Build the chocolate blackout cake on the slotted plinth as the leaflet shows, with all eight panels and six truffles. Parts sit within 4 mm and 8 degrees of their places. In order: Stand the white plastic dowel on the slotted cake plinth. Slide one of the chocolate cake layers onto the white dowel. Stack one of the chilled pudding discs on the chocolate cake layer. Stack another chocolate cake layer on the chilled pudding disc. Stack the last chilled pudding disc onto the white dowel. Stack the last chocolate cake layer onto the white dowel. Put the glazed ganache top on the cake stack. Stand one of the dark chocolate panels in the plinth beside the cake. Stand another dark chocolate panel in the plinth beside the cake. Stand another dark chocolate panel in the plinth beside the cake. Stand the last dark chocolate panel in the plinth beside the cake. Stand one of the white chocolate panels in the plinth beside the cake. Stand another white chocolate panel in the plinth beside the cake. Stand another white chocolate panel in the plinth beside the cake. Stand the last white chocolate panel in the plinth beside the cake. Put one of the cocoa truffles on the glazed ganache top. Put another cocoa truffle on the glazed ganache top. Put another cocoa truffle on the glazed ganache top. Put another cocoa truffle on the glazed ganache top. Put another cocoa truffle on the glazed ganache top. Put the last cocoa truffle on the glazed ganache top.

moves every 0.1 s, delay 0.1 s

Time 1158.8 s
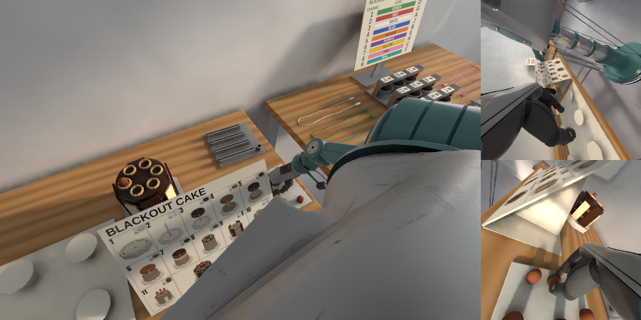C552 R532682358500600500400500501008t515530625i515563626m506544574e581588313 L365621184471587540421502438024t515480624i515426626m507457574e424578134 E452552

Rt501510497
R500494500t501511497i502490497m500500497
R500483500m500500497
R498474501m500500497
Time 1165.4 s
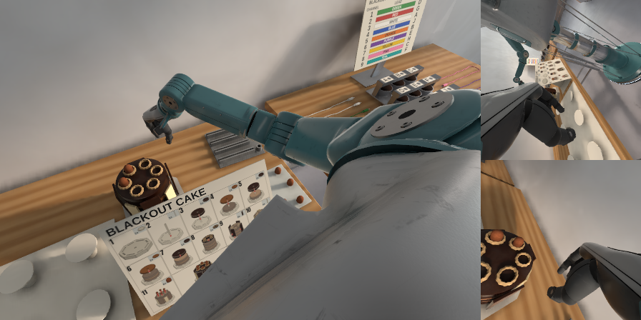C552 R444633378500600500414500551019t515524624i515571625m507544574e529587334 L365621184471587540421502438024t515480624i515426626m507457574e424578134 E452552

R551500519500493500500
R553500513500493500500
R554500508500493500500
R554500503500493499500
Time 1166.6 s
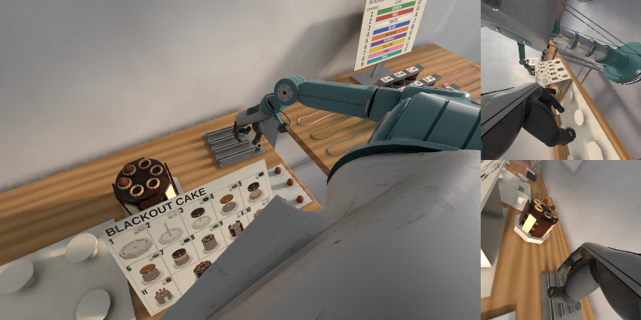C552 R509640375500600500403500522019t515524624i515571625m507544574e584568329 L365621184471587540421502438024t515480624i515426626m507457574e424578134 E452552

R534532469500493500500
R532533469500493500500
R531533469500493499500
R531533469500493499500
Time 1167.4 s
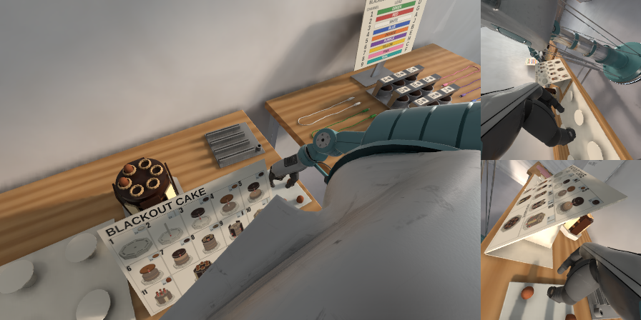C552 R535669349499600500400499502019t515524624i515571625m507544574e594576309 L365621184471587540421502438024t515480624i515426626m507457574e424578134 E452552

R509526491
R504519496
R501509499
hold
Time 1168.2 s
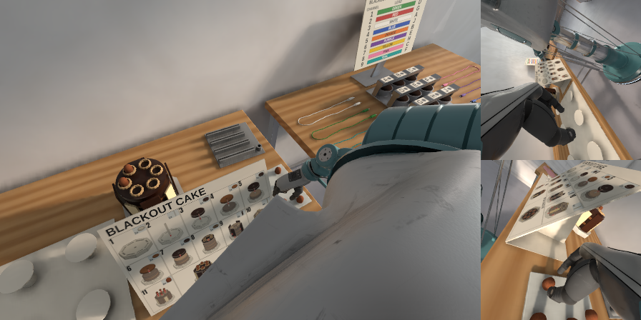C552 R537678348500600500400500501019t515524624i515571625m507544574e590584305 L365621184471587540421502438024t515480624i515426626m507457574e424578134 E452552

R500513500
R500508500
hold
hold
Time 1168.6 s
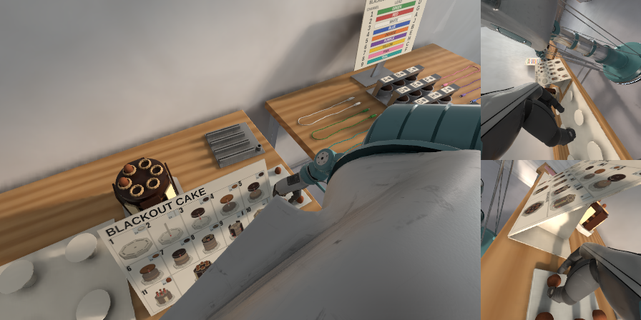C552 R536682348500600500400500501019t515524624i515571625m507544574e588587305 L365621184471587540421502438024t515480624i515426626m507457574e424578134 E452552

hold
Rt500505500i500495500
hold
Ri500494500
Rt500504500i500494500
Rt500504500i500494500
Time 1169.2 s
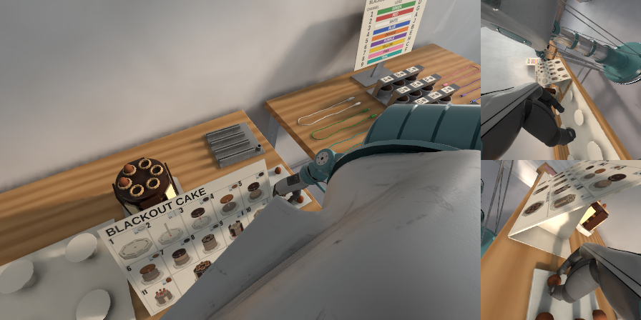C552 R536682348500600500400500501011t515529624i515565626m507544574e588587305 L365621184471587540421502438024t515480624i515426626m507457574e424578134 E452552

Ri501494500
Rt500501500i500497499
Rt501505499i501494498m500500498
Rt501509497i502490496m500500497
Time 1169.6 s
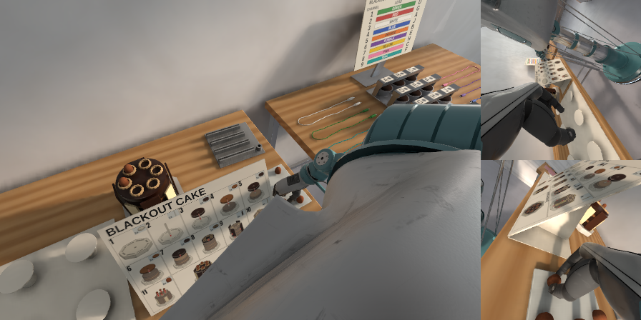C552 R536682348500600500400500501009t515529625i515562626m507544574e588587305 L365621184471587540421502438024t515480624i515426626m507457574e424578134 E452552

Rt501511497
R500494500t501512497i502490497m500500497
R500483500m500500497
R498475502500501500500m500500497e515479507
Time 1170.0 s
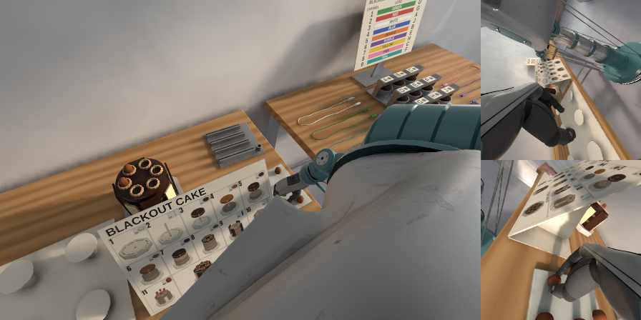C552 R537680348500600500400500501007t515530624i516561625m507544571e590584305 L365621184471587540421502438024t515480624i515426626m507457574e424578134 E452552

R495472504t501510497m500500497
R488471509500504501500
R480471517500507501500i501489497m500500497
R472469523500509500500
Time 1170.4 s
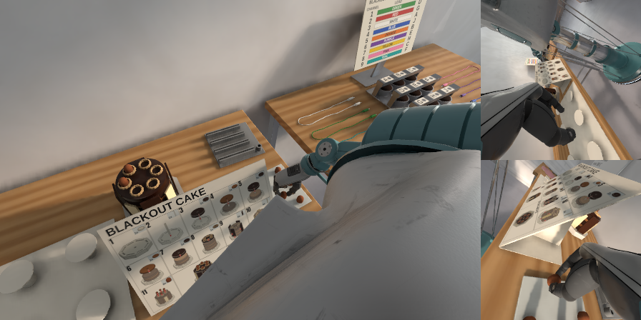C552 R533668350500600500400500505007t515531624i516561625m507544567e594576310 L365621184471587540421502438024t515480624i515426626m507457574e424578134 E452552

R467467526500510500500m500500497
R466465527500511500500
R466464527500511500500i501490497m500501498
R465464527500511501500
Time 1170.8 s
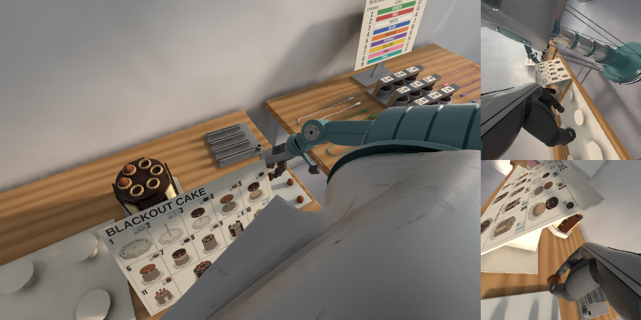C552 R520654361501600500402501520007t515530624i516561625m507544564e590568322 L365621184471587540421502438024t515480624i515426626m507457574e424578134 E452552

R464465526499512501500
R462467524499512501500
R457471521500513500500
R452478515500513500500
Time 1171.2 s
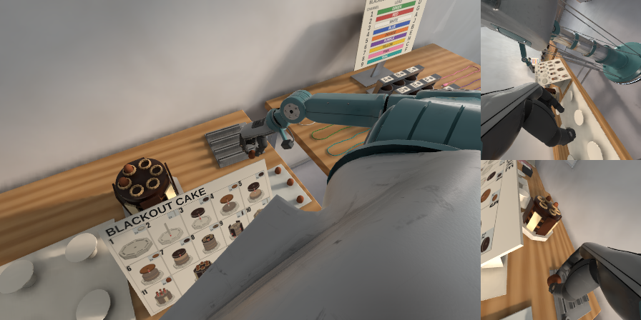C552 R504640372500600500407500536008t515530624i515561625m507545563e582570329 L365621184471587539421502438024t515480624i515426626m507457574e424578134 E452552

R448483510500513500500
R446489504500512501500
R444495500501512501500
R444498495501512500500
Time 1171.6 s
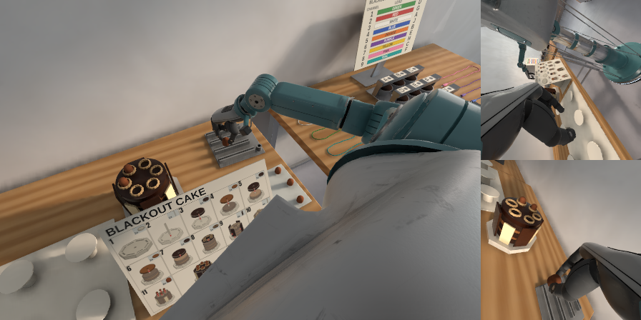C552 R482633375500600499415500552008t515531624i515561625m507545563e564583331 L365621184471587539421502438024t515480624i515426626m507457574e424578134 E452552

R444499490500511500500
R446500485500511500500
R448500479501512500500
R451500472501512500500
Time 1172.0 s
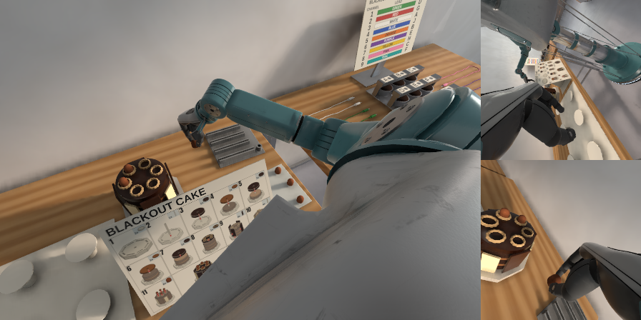C552 R459633371500600499425501566008t515531624i515561625m507545563e542592328 L365621184471587539421502438024t515480624i515426626m507457574e424578134 E452552

R455500467501512500500
R459500463500511500500
R461500460500511501500
R463500459500511500500
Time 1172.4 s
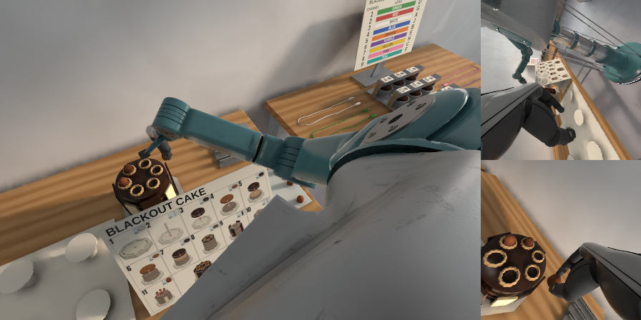C552 R438633354500600499439500579008t515531624i515561625m507545563e524598320 L365621184471587539421502438024t515480624i515426626m507457574e424578134 E452552

R465500460500510500500e463500482
R471503466500509500500e470496489
R479508476501507500500e478497490
R487514486
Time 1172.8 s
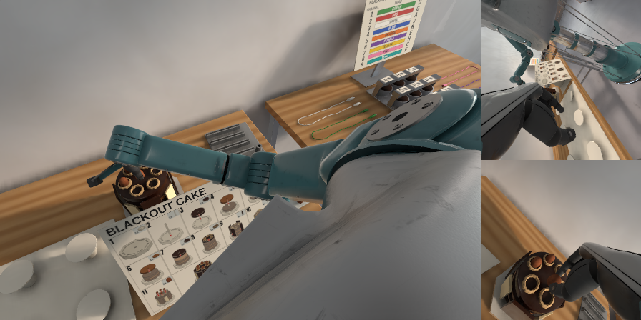C552 R426634341500600500449500586008t515531624i515561625m507545563e511597314 L365621184471587540421502438024t515480624i515426626m507457574e424578134 E452552

R494519492500501500500
R498518497
hold
R500502500
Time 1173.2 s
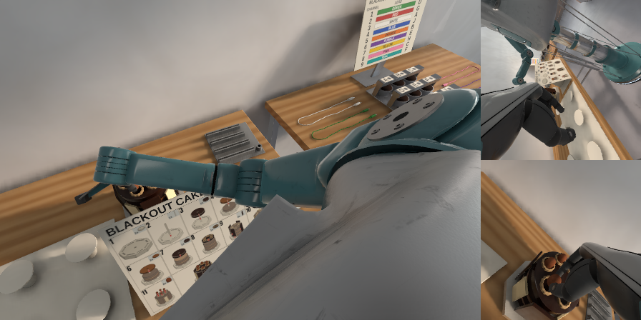C552 R424641338500600500451500587008t515531624i515561625m507545563e509598311 L365621184471587540421502438024t515480624i515426626m507457574e424578134 E452552

hold
hold
R500502500
R500505500
R500506500
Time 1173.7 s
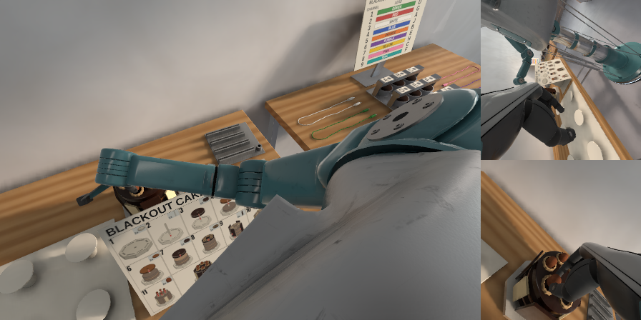C552 R424641338500600500451500587008t515531624i515561625m507545563e509598311 L365621184471587540421502438024t515480624i515426626m507457574e424578134 E452552

R500505500
R500503500
hold
hold
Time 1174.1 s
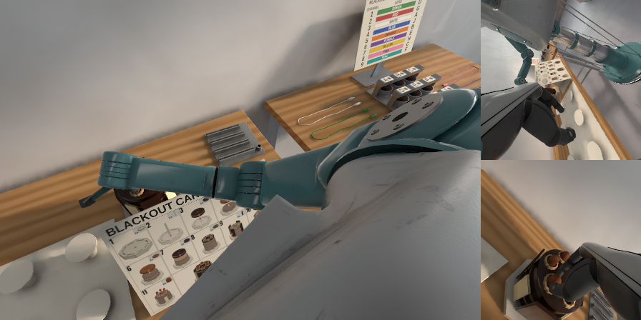C552 R424643338500600500451500587008t515530624i515561625m507545563e509599311 L365621184471587540421502438024t515480624i515426626m507457574e424578134 E452552

hold
Rt501505499i501495499
Rt501500500i500499500
Rt500499500i500501500
Rt500498500i500501500
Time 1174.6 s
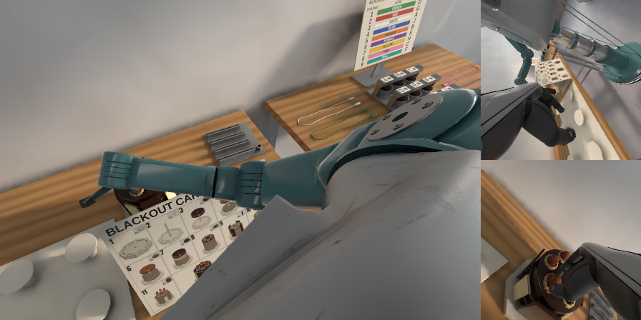C552 R424643338500600500451500587010t515529624i515562626m507545563e509599311 L365621184471587540421502438024t515480624i515426626m507457574e424578134 E452552

Rt500498500i500502500
Rt500498500i500503500
Rt500494500i500508500m500498503
Rt500495500i500506500m500500504
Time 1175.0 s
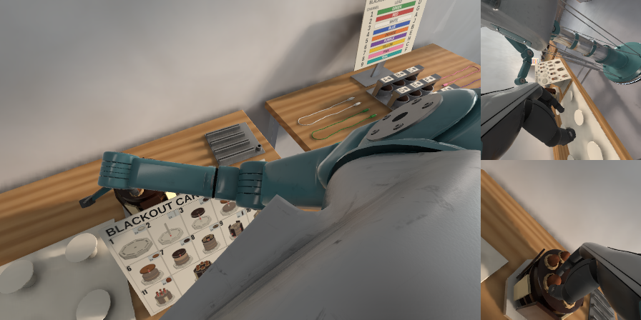C552 R424643338500600500451500587014t515526624i515566626m507545564e509599311 L365621184471587540421502438024t515480624i515426626m507457574e424578134 E452552

Rt500497500m500499507
Rm499500506
Rm499500506
Rm500499504
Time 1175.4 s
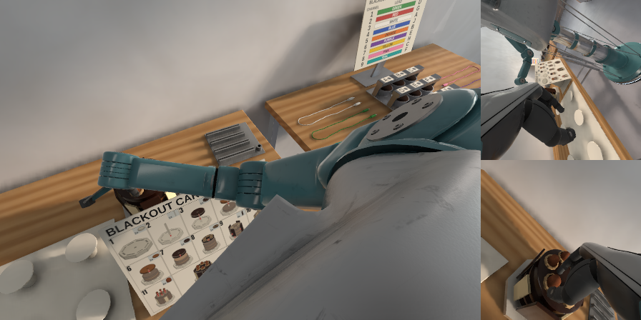C552 R424643338500600500451500587019t515523624i515570626m506544571e509599310 L365621184471587540421502438024t515480624i515426626m507457574e424578134 E452552

R500493500m500500502
R500481500m500500501
R502474501m500500501
R506476503
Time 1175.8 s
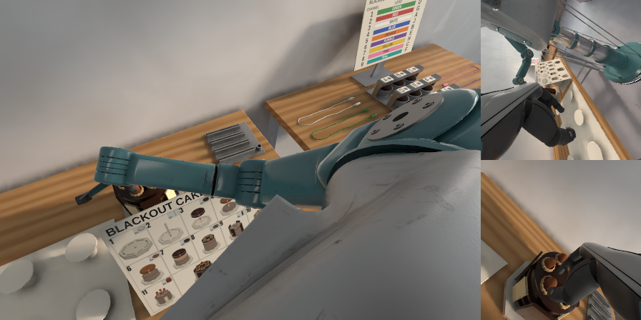C552 R424637338500600500451500587019t515523624i515570626m506544574e509598312 L365621184471587540421502438024t515480624i515426626m507457574e424578134 E452552

R514483506
R525492510
R537498514
R547499519e544504514
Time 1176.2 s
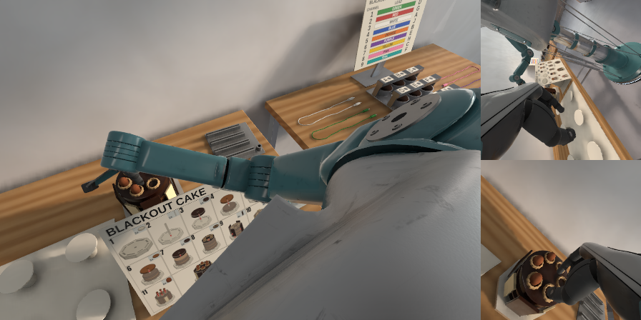C552 R434632342500600500451500587019t515523624i515570626m506543574e518599315 L365621184471587540421502438024t515480624i515426626m507457574e424578134 E452552

R552500521e550501515
R553500521
R553500520
R553500521
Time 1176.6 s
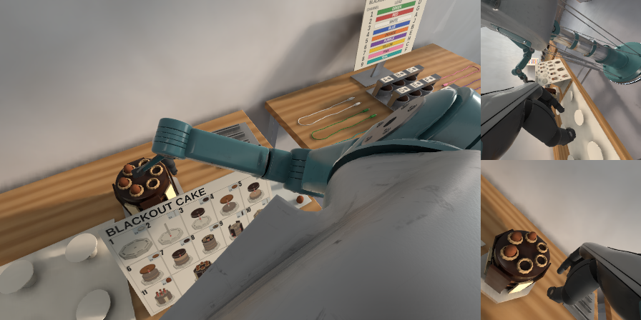C552 R456632351500600500451500587019t515523624i515570626m506543574e540599320 L365621184471587540421502438024t515480624i515426626m507457574e424578134 E452552

R554501521
R554500521
R553500521
R553501521e551472505
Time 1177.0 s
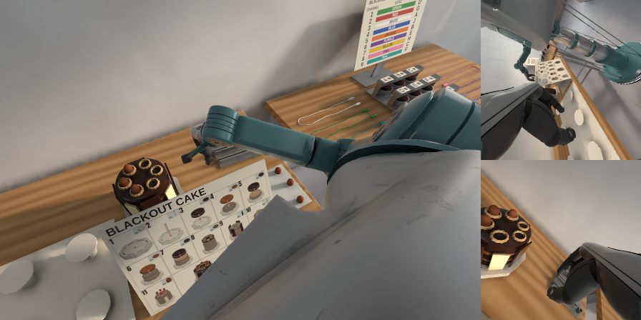C552 R479632360500600500451500587019t515523624i515570626m506543574e562593322 L365621184471587540421502438024t515480624i515426626m507457574e424578134 E452552

R554501521
R554500521
R553500521
R553500521
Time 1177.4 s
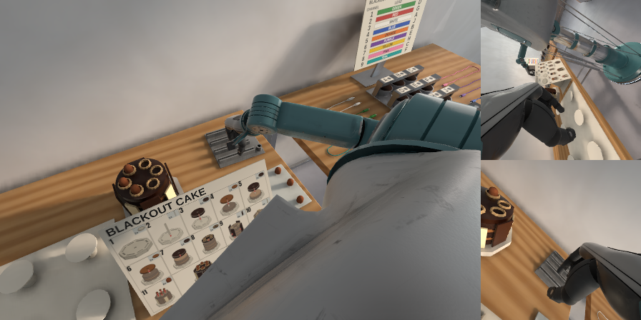C552 R501632369500600500451500587019t515523624i515570626m506543574e583578323 L365621184471587540421502438024t515480624i515426626m507457574e424578134 E452552

R553500521
R553501521
R549507519
R543515517
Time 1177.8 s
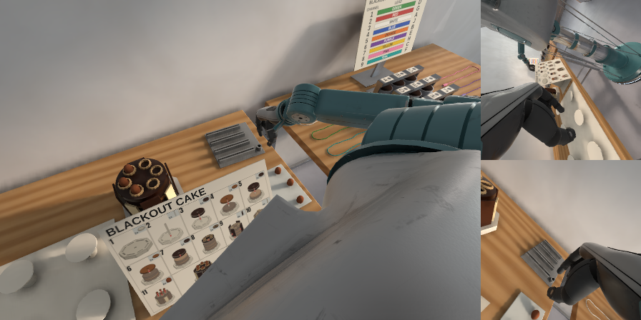C552 R523633377499600500451500587019t515523624i515570626m506543574e595565319 L365621184471587540421502438024t515480624i515426626m507457574e424578134 E452552

R535525513
R526534510
R516544506
R508552503
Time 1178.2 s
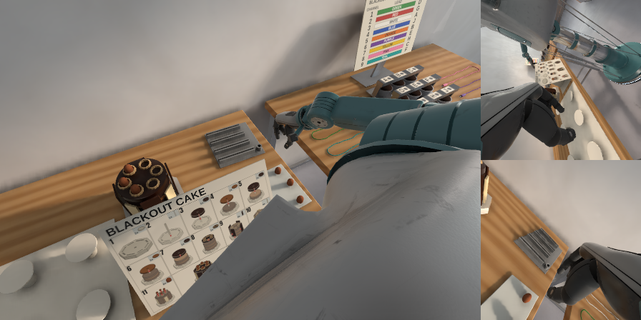C552 R535647382500600499451500587019t515523624i515570626m506543574e595567317 L365621184471587540421502438024t515480624i515426626m507457574e424578134 E452552

R503555500
R500554499
R498547499
R499537499
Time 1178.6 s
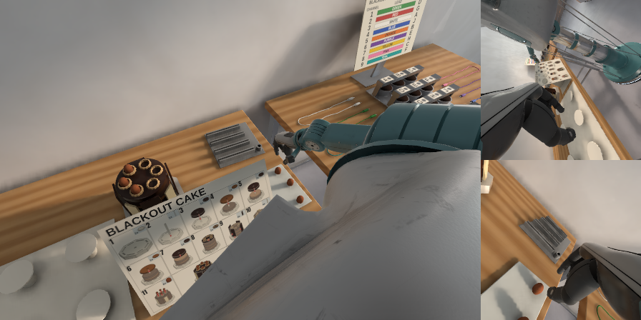C552 R535669382500600500451500587019t515523624i515570626m506543574e586581315 L365621184471587540421502438024t515480624i515426626m507457574e424578134 E452552

R500524500
R500511500
hold
hold
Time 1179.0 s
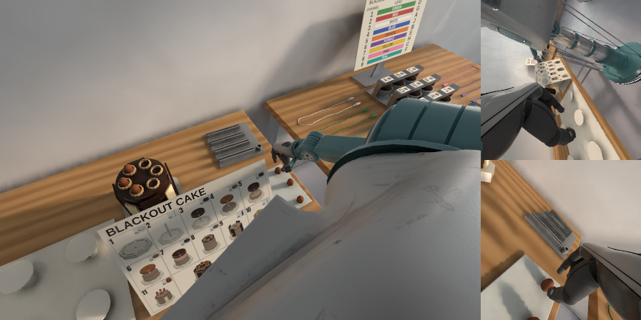C552 R535675382500600500451500587019t515523624i515570626m506543574e583584315 L365621184471587540421502438024t515480624i515426626m507457574e424578134 E452552

hold
R500507500
R500514500
R500516500
R500513500
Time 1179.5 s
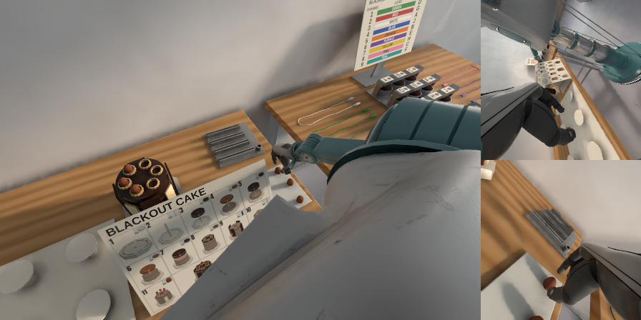C552 R535679382500600500451500587019t515523624i515570626m506543574e580587316 L365621184471587540421502438024t515480624i515426626m507457574e424578134 E452552

R500508500
hold
hold
hold
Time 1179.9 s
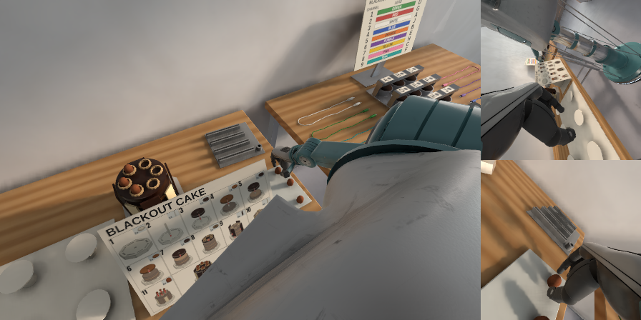C552 R535682382500600500451500587019t515523624i515570626m506543574e579588316 L365621184471587540421502438024t515480624i515426626m507457574e424578134 E452552

Rt501505500i500493500
hold
Rt500505500i500493499
Rt500504500i500493499
Rt499504500i500494500
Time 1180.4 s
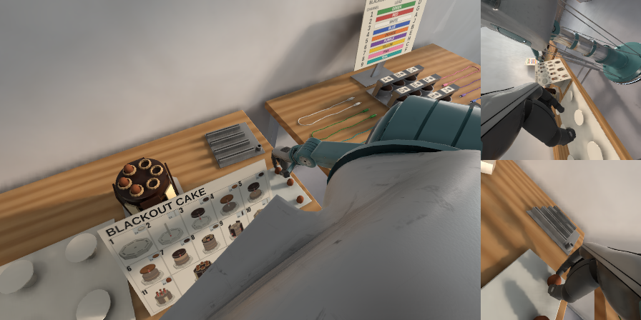C552 R535682382500600500451500587010t515528624i515563625m506543574e579588316 L365621184471587540421502438024t515480624i515426626m507457574e424578134 E452552

Rt500501500i500498500
Rt501505498i501495498m500500499
Rt501509497i501492496m500500497
R500494500t501510497i502491497
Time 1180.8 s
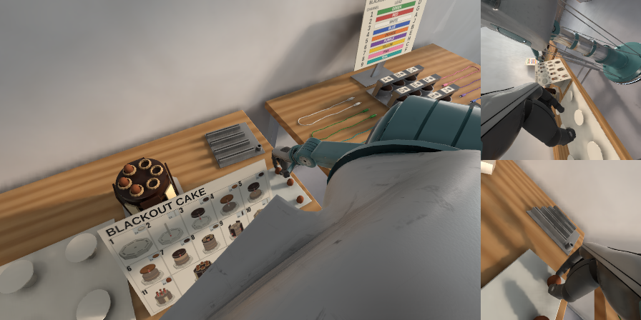C552 R535682382500600500451500587008t515529624i515561625m506543573e579588316 L365621184471587540421502438024t515480624i515426626m507457574e424578134 E452552

R500483501t500511497i501491497m500500497
R499476502m500500497
R496477503m500500497
R489481508500499500500t501509498m500500497
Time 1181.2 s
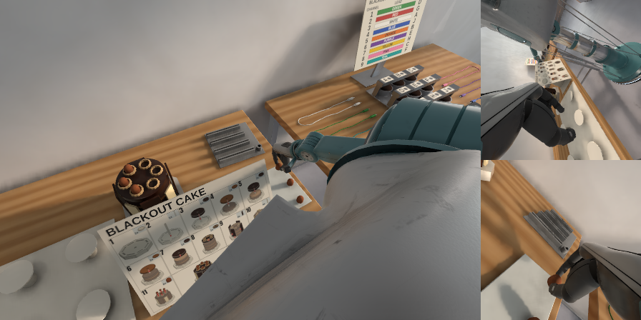C552 R535674383500600500451500587007t515530624i516561625m507544570e583584316 L365621184471587540421502438024t515480624i515426626m507457574e424578134 E452552

R479486514500498500500
R469488520500497500500m500500497
R461488526500497500500
R457487529500496500500
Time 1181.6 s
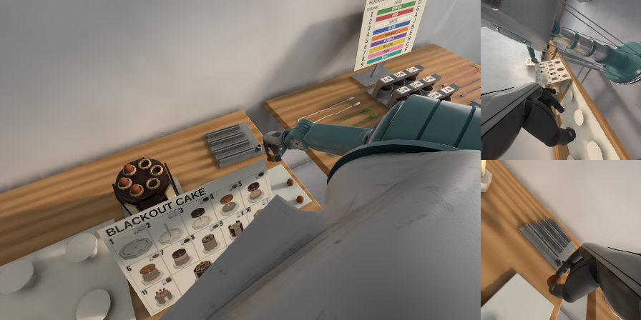C552 R523668391500600500448500585007t515530624i516561625m507544566e576584322 L365621184471587540421502438024t515480624i515426626m507457574e424578134 E452552

R455487529500496500500m500500497
R454486527500496500500
R452485523500496500500
R450484518500496500500m500501499
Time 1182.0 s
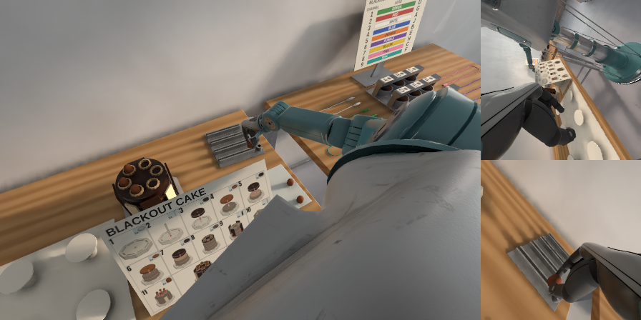C552 R500661403500600500442500582007t515530624i516561625m507544564e559586331 L365621184471587539421502438024t515480624i515426626m507457574e424578134 E452552

R449483512500496500500
R448483506500496500500
R448483500500496500500
R448482495501496500500
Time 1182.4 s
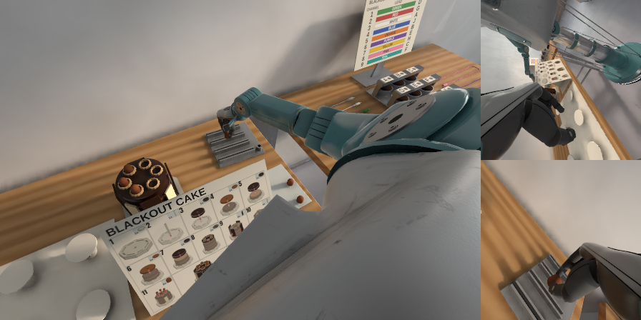C552 R479654405500600499437501578008t515530624i516561625m507545563e542586335 L365621184471587539421502438024t515480624i515426626m507457574e424578134 E452552

R449482492501496500500
R449482488500496501500
R450482483500496500500
R453483478500496500500
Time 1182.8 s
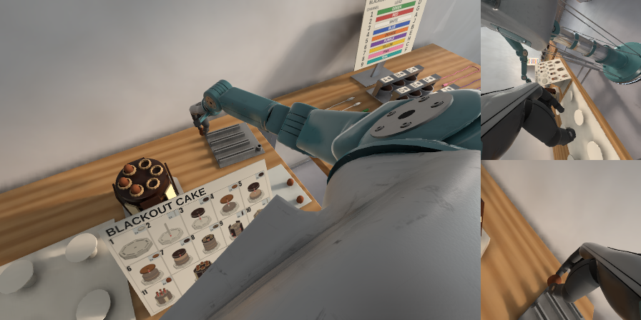C552 R460648400500600500434500575008t515530624i516561625m507545563e529584335 L365621184471587539421502438024t515480624i515426626m507457574e424578134 E452552

R456483473500496500500
R459484467500496500500
R462485463500496500500
R466487459500496500500
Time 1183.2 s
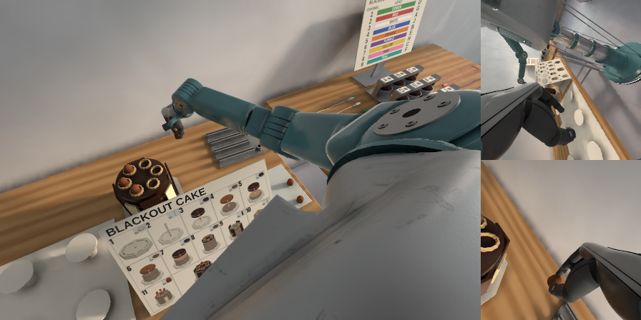C552 R442641387500600500429500571008t515530624i516561625m507545563e521586333 L365621184471587540421502438024t515480624i515426626m507457574e424578134 E452552

R468487457500496500500
R470487458500496500500e488503493
R471488462499497500500
R476493469499497501500
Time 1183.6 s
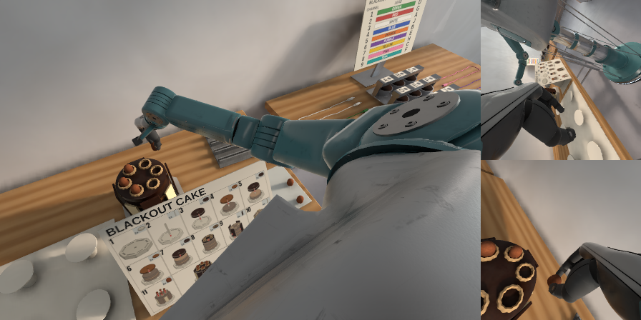C552 R429635369500600500426500567008t515530624i516561625m507545563e516587329 L365621184471587540421502438024t515480624i515426626m507457574e424578134 E452552

R483501477
R491511485500499500500
R495518493
R498517498
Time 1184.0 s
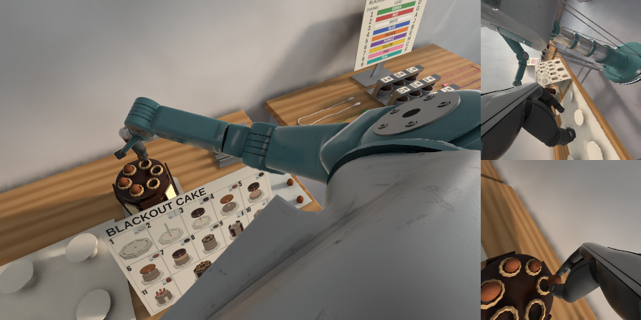C552 R424639362500600500424500565008t515530624i516561625m507545563e513589326 L365621184471587540421502438024t515480624i515426626m507457574e424578134 E452552

hold
R500502500
hold
hold
R500502500
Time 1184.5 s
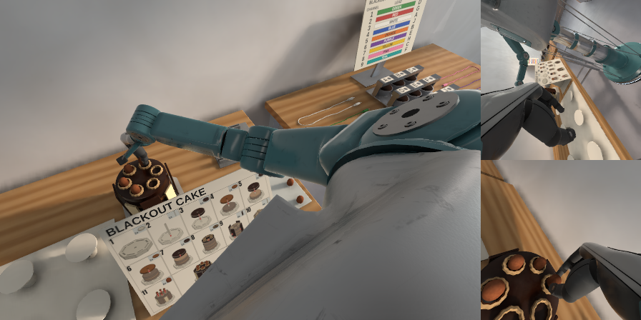C552 R424641362500600500424500565008t515530624i516561625m507545563e512590325 L365621184471587540421502438024t515480624i515426626m507457574e424578134 E452552

R500505500
R500506500
R500506500
hold
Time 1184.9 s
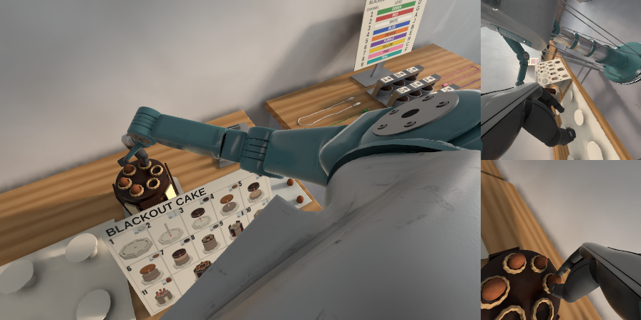C552 R424643362500600500424500565008t515530624i516561625m507545563e512590325 L365621184471587540421502438024t515480624i515426626m507457574e424578134 E452552

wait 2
Rt500505499i501495499
Rt499500500i500499500
Rt500499500i500501500
Rt500498500i500501500
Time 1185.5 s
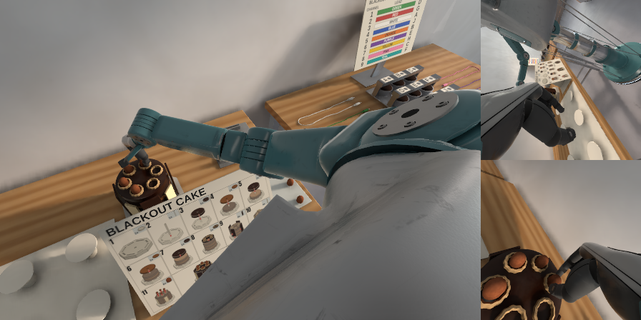C552 R424644362500600500424500565009t515529624i515562625m507545563e512590324 L365621184471587540421502438024t515480624i515426626m507457574e424578134 E452552

Rt500498500i500502500
Rt500498500i500503500
Rt500495500i500506500m500500502
Rt500497500i499506500m500499507
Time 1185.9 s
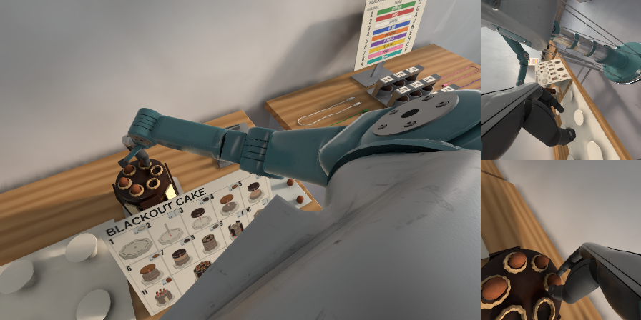C552 R424644362500600500424500565013t515526624i515564625m507545563e512590324 L365621184471587540421502438024t515480624i515426626m507457574e424578134 E452552

Rm500500506
Ri500502500m499500506
R500494500i500501500m499501503
R500482500
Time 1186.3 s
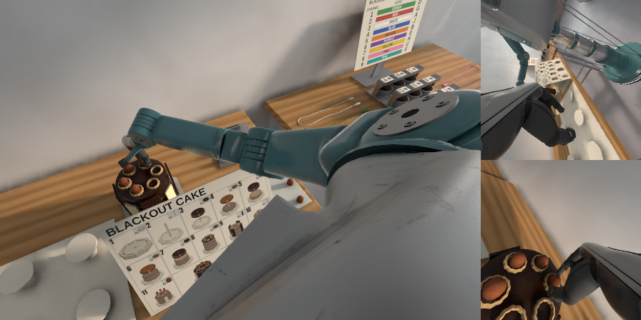C552 R424643362500600500424500565018t515524624i515570625m506544570e512590325 L365621184471587540421502438024t515480624i515426626m507457574e424578134 E452552

R501475502m500500502
R504476504500499500500m500500502
R509485510
R517496517500498499500m500500502
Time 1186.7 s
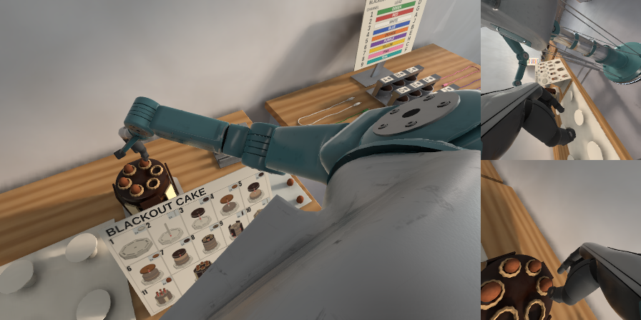C552 R425634363500600500424500565019t515524624i515571625m506544572e514588328 L365621184471587540421502438024t515480624i515426626m507457574e424578134 E452552

R525505525500497499500
R533510533500497500500
R538512537500497500500
R540513538500496500500m500500501
